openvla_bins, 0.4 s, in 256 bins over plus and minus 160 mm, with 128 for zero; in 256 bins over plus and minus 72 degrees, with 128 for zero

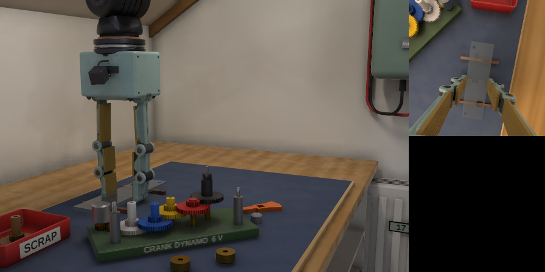R -147 90 830, 0 99 16, -90 -7 44, 56. Camera 259, 0 -99 -16

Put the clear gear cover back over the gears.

132 116 118 128 132 129 67
